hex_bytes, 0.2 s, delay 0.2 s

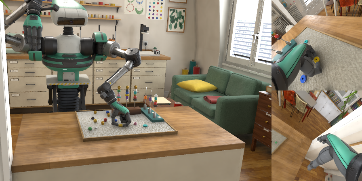R -437 139 1276, 0 100 0, 30 0 -95, 96, tips 15 -12 123, 21 106 124, 4 106 125, -13 107 122, -28 104 102. L -50 556 1374, -2 98 -17, -99 0 10, 11, tips 18 -27 106, 18 -62 108, 6 -43 74, -10 -40 66, -21 -39 59. Base. Camera 563, 1 25 97, 100 -5 0

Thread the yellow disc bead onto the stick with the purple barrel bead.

800800800800800800000800800800800800800800800800800800800800800800814800777800800800F1180080080080180F7FC8017FF7EA8008007F080D8007EF800800800
